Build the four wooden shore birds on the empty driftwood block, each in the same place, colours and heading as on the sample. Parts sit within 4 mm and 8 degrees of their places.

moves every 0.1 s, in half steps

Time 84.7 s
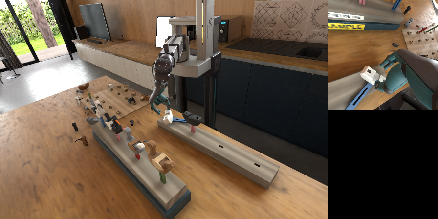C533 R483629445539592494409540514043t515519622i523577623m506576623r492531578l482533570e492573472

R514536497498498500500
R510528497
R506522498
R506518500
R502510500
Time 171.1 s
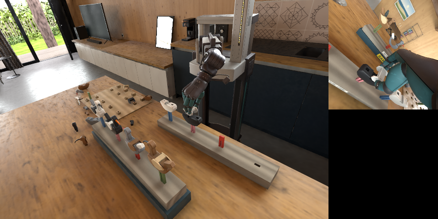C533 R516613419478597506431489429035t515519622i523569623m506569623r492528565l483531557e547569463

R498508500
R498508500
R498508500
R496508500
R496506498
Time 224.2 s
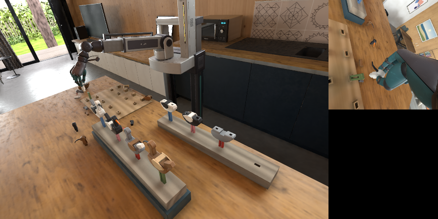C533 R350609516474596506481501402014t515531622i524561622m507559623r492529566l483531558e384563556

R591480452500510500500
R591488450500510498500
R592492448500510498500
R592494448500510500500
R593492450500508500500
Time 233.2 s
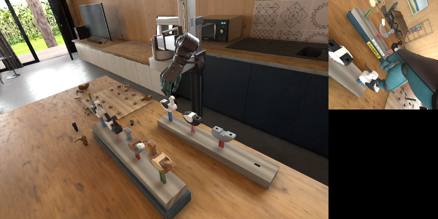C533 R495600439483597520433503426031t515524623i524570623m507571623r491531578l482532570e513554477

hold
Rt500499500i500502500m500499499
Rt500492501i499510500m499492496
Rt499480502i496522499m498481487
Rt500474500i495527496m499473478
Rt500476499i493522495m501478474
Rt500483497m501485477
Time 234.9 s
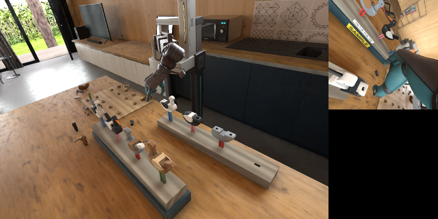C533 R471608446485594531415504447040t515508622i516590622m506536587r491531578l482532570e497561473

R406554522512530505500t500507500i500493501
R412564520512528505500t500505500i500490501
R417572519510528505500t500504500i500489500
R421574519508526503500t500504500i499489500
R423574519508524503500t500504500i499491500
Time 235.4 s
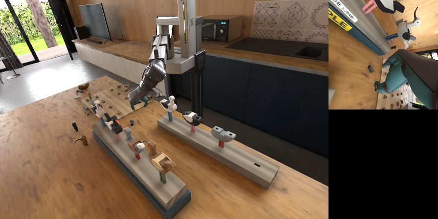C533 R448626452492590543404505473024t515517622i515576623m506536587r491531578l482532570e478578466

R427568517510524503500t500506500i500495500
R435560516508520503500t500506500i500495500
R451554513506516500500t500507500
R471544508t500500499i500494499m500500499r500500499
R486528503500504500500t500504499i501491499m501499497r500499496l501499498
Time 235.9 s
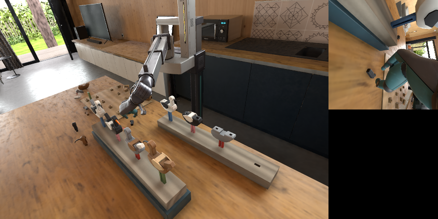C533 R434642456499587550401505489012t515525622i515567623m506536587r491531578l482532570e464593462

R494512502t500502500i500501500m500501500r500500499l500500501
Rt500502500i500501500m500501500
Rt500501500i500505500m500501502r500501501
Rt500501500i500502500m500500501
hold
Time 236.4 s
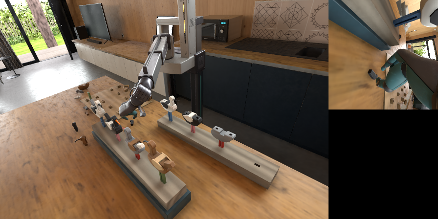C533 R433643456499587550401505490010t515527622i516567623m506536587r492532578l481532571e463594462

Ri500499500
Ri500499500
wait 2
R500516502i500501500
R500532502502500502500
R500532500
R498526500500500500500i499500500
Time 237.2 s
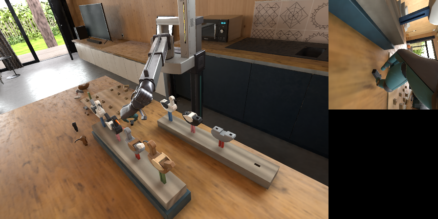C533 R433648456498586550401504490010t515527622i516567623m506536587r492532578l481532571e464599462

R498522500
R498518500
hold
hold
hold
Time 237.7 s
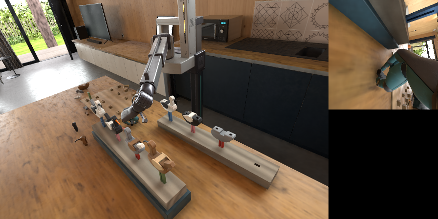C533 R433652456498586550401504490010t515527622i515567623m506536587r492532578l481532571e464602462

R498500502t499503500i500499500
Rt499504500i500497500
Rt500504500
Rt500504500i500497499
Rt500504500i500496499
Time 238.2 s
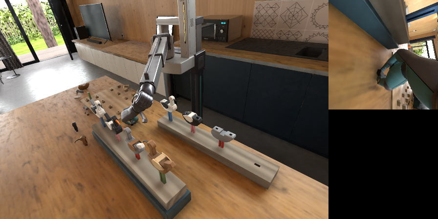C533 R433652456498586550401504490003t515532622i516564622m506536587r492532578l481532571e464603462

Rt500504500i500498500
Rt500504500i500502500
Rt500499500
Ri500498500
Ri500495499
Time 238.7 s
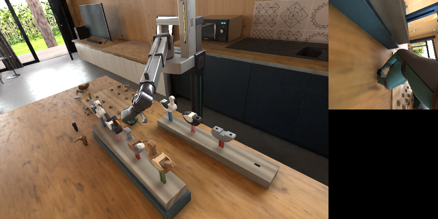C533 R433652456498586550401504490002t515533622i516563622m506536587r492532578l481532571e464603462

hold
Ri500496499
Rt501503499i500501500m500500499l501500500
R498492500t501508498i500497500m500499496r500499496l501499497
R498482500m500498496l502499496
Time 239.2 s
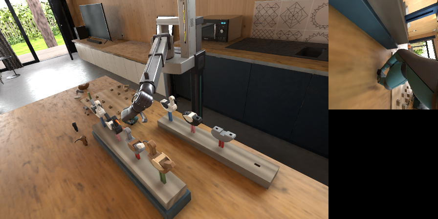C533 R433651456498586550401504490000t515535621i516562622m506536585r492531576l482532569e464602462

R494466502498502498500t501505499i501495499m500498496r500499496
R486450505496506494500t500504499i501493499m500498496r500499496l502499496
R475442510495514490500m501498496r500499496
R465436514491522485500t500505499m501499496r500499496l501500497
R457438515487526483500m500499496r500499496
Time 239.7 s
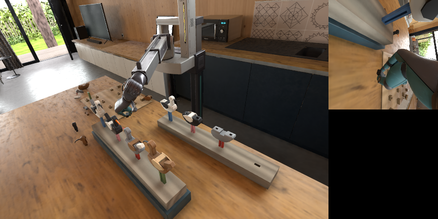C533 R429639458510588546401511500000t515534622i516560622m507533579r492530572l483530564e455588463

R453436517485528483500
R453438519485530483500t501507498i501496499m500500497r500500497l501500499
R453438519483530483500
R455444519483528483500
R455450519483528485500
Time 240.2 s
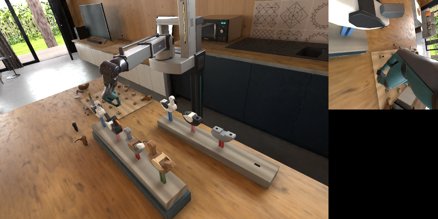C533 R417621462536590523408530525000t515534622i517560622m507533575r492530569l483531561e434569470

R455458519481528487500
R457468519481528489500
R457470519481528489500
R457472519479528489500
R457472519479528491500
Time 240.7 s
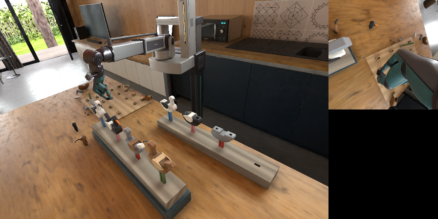C533 R406612466548588494421546541000t515534622i517560622m507533575r492530569l483531561e417558482

R457472521478528493500
R457472521476528494500
R459472521476528494500
R459474521476528494500
R461474519478528497500
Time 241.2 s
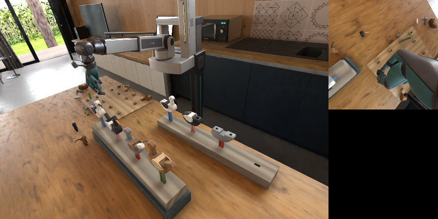C533 R395604470547580462437560549000t515534622i517560622m507533575r492530569l483531561e405552498

R461472519478528499500
R461474519476528500500
R461474519476528502500
R461474519478528503500
R463474518478528503500
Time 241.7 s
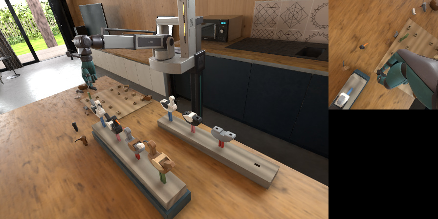C533 R384596474532569435449570550000t515534622i517560622m507533575r492530569l483531561e399548513

R465476518478526505500
R469478516482524505500
R473482512486520505500
R481488509490512503500
R492496503494506502500t502507497i500496499r499500498
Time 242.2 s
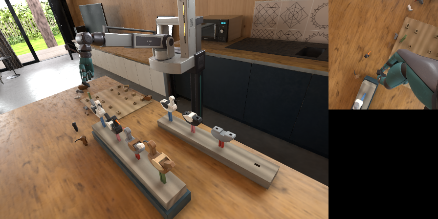C533 R377591477517560422455575548000t515534622i517560622m507533575r492530569l483531561e399547523

hold
hold
hold
hold
hold
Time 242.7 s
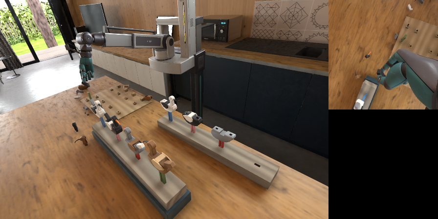C533 R377591477516560421455576548000t516534621i516561622m507533575r492529569l483530561e399547524

B499503500
B498507500
B496510500
B494515500
B492520500
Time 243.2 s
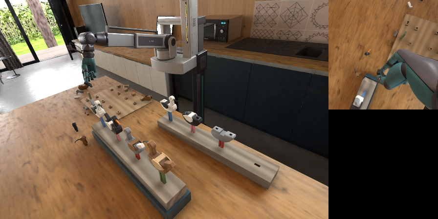C533 R382591475516559421456576548000t516534621i516561622m507533575r492529569l483530561e404547522

B491523500
B490527500
B488531500
B487535500
B485539500
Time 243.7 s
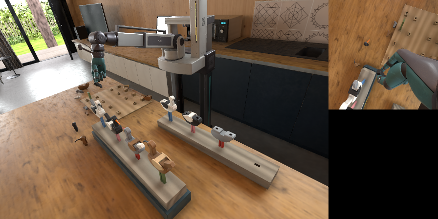C533 R399591469516559421455576548000t516534621i516561622m507533575r492529569l483530561e419547516

Rt500506498r500500498 B484542500
B483544500
B482546500
B482548500
B481552500
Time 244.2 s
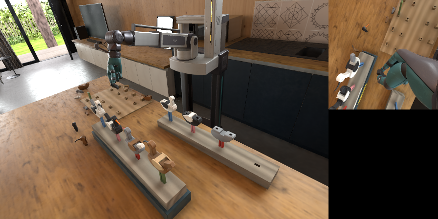C533 R425591459516559421455576548000t515534621i516561622m507533575r492529568l483530561e444547507

B480552500
B479553500
B479554500
B479555500
B480555500
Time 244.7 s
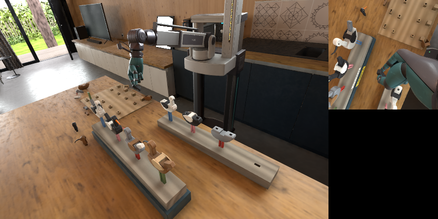C533 R455591448516560421455576548000t515534621i516561622m507533575r492529568l483530561e474547496

B480554500
B479554500
B479553501
B480551501
B482549500
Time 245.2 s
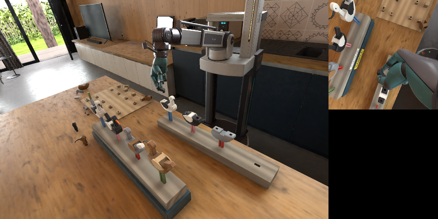C533 R482591438516560421455575548000t515534621i516561622m507533575r492529568l483530561e504547485

B482548500
B483545500
B484543500
B485539500
B486537500
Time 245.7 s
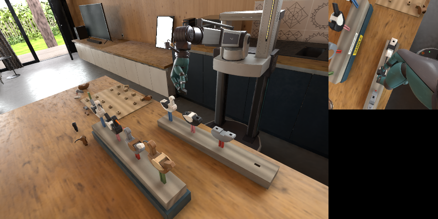C533 R508591428516560421455576548000t515534621i516561622m507533575r492529568l483530561e528547476

B487534500
B488529500
B490525500
B492521500
B494518500
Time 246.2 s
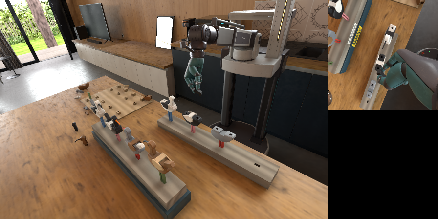C533 R523591423516560421455576548000t515534621i516561622m507533575r492529568l483530561e544547470

B495514500
B497508500
B498504500
hold
hold
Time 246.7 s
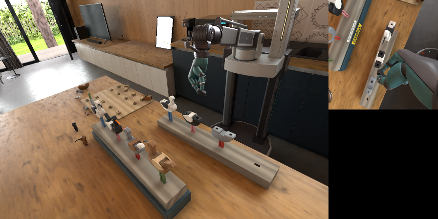C533 R526591422516560421455576548000t515534621i516561622m507533575r492529568l483530561e548547469

hold
R490506505496506502500
R479514511490514505500
R471520514485520509500
R465522516483524513500
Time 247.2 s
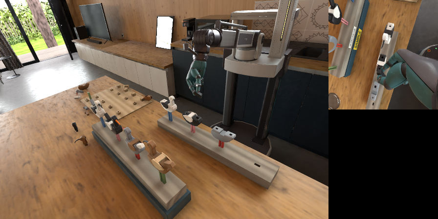C533 R521594424504553415457577547000t515534621i516561622m507533575r492529568l483530561e549552472

R463524518481526515500
R463528518481528515500
R463532518483528515500
R465536516485526517500
R471542512487522515500
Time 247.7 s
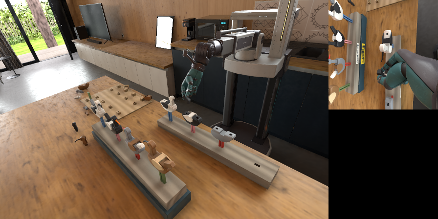C533 R510602428476538410457578545000t515534621i516561622m507533575r492529568l483530561e553565479

R477550511491518511500
R486548505496510506500
R494538502
R498522502500502500500
hold
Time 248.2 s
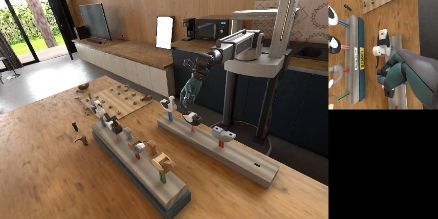C533 R508612429469533411456578545000t515534621i516561622m507533575r492529568l483530561e554576480

hold
hold
R500504500502502500500
R502508500504504500500
R500508500
R498508500
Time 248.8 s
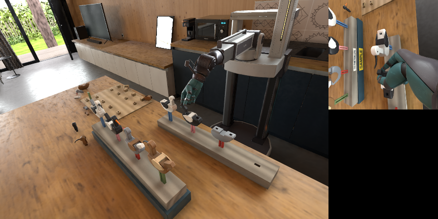C533 R508613429467535412457577547000t515534621i516561622m507533575r492529568l483530561e555577479

R498508500
R498508500
R498510500
R498508500t500505499i501495499
hold
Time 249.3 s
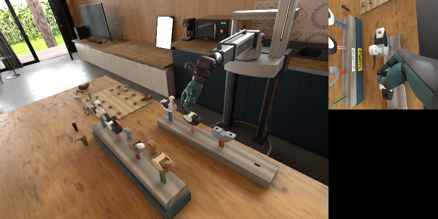C533 R508615429467535412457577547000t515534622i516560622m507533575r492529568l483530561e555579479

R498502500
hold
hold
R498504500
R498508500
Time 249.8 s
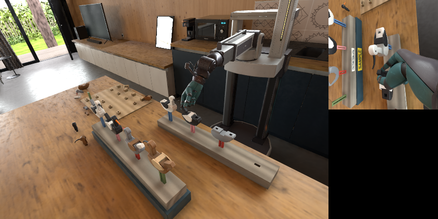C533 R508616429467535412457577547000t515534622i516560622m507533575r492529568l483530561e555579479

R498508500
R498508500
R498510500
R500510500
hold
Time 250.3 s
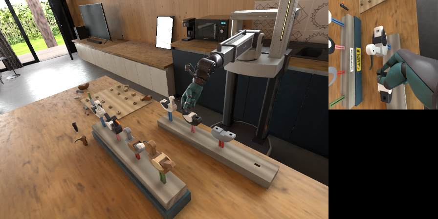C533 R508618429467535412457577547000t515534622i516560622m507533575r492529568l483530561e555581479

hold
hold
Rt500503499i500498499r500500499l501500500
Rt501500500i500501500r500501500l499500500
Rt500499500r499500500l500500501
Rr499500500l500500501
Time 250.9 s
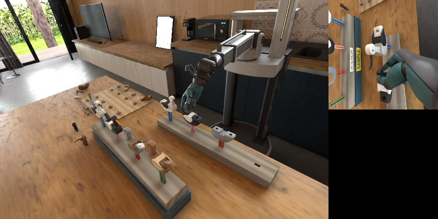C533 R508618429467535412457577547000t516533622i516561622m507533575r492530569l482530561e555581479

Rt500499500i500501500r500499500l501500500
Rt500498500
Rt499495500i499505501m500500501l501500500
Rt499495500i499506501m500501506r500501503l500501504
Rm500502508l500501505
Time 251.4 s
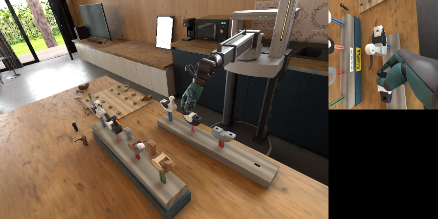C533 R508618429467535412457577547006t515528622i516566623m507533577r492529570l482530562e555581479

Rm499502508r500501503
Rm499502506r499501503
Rr499501503l500501502
R498500502m500501502r499501503l500501502
R501496508r500501503l500501502
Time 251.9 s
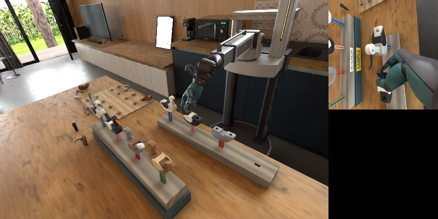C533 R508618429467535412457577547010t515527622i515568623m506536586r491531575l482531566e555581479

R503494514r500500502l500501502
R505494518r500500502l500501504
R505492520
R508490525l500500501
R507492522l501500501
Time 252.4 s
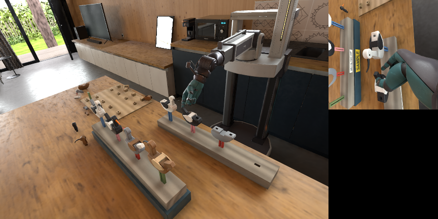C533 R510616435467535412457577547010t515527622i515568623m506536586r491531579l482533570e557579484

R503496512
hold
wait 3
Rt500499500i500502500m500501501
Rt500492501i501511500m499506511
Rt500479502i503523499m499520527
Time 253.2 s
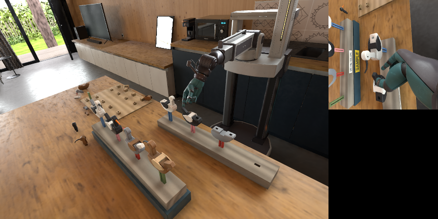C533 R511615436467535412457577547012t515526622i515569623m506537587r491532579l482532570e558579486

Rt500473501i507529497m499549534
Rt500474499i507524496m501559524
Rt500481498m501541510
Rm501525500
hold
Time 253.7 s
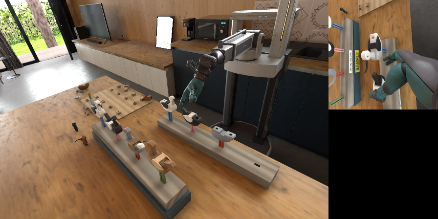C533 R511615436467535412457577547093t515491623i523603619m506599624r491532579l482532570e558579486

hold
R500504526504502498500t500503500i501497501m500495500
R502506556508504495500t500507500i500494502m500490500
R503508582513506493500t500510500i500491503m500488500
R496510596517506491500t500510500i500490503m500489500
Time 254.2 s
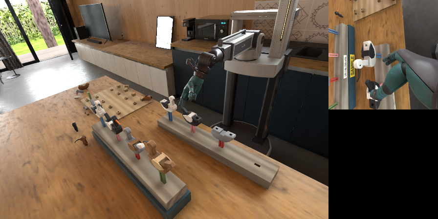C533 R512617447466541415461576552085t515497622i524597621m506595623r491532579l482532570e559578493

R483514599521508489500t500510500i500489502m500489500
R469516598525510488500t500511500i500489501m500489500
R457518597527512484500t500510500i500494501m500495500
R448518595527514484500t500508500i500496500m500496500
R440518590527514484500t500499500i500499500m500499500r500500499
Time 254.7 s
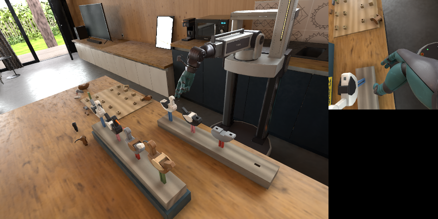C533 R505621472465560428474568569058t515511622i524584623m506583623r491532579l482532570e550575506

R438518588529512482500t500499500i500497500m500496500r500499496l501500498
R436518586529512480500t500497500i500501500m500499500r500500499l500500501
R436518586527514482500t500503500i500498500l500500501
R434518588527514482500i500502500m500499500
R434518586525512480500t500507499i500499500m500497499r500499496l501500498
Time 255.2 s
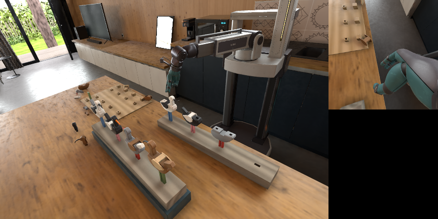C533 R487627500471583452494549587055t515512622i523582623m506581623r491532578l482532570e528575512

R430520582525512480500t500502500i500501500m500501500r500500499l500500501
R425520577525512480500i500498500
R414520562521512481500t500499500i500503500m500501500r500500501l500501502
R403518548519510483500t500504499i500501500m500497500r500499498l501500499
R406516532517508487500t500500499i500502500m501500500r500499500l501501500
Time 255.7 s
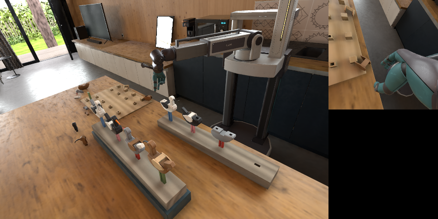C533 R466633519484595472511530595052t515515622i524584623m506580623r491531578l481532570e497578516

R420518521513506491500t500499500i500499500m500501500
R447522513508504495500m500502500r500500501
R472524506
R488516501i500499500
hold
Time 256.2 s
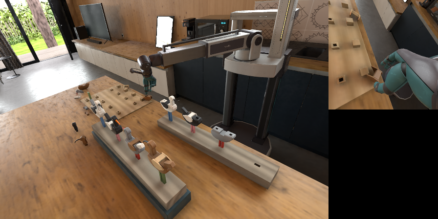C533 R453638523489597478515523596053t515514622i523583623m506581623r491531579l482533570e482583516

hold
R500500500i500499500
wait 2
R500500498
R502502498i500502500
Rt500505500m500497500r500500498l501500499
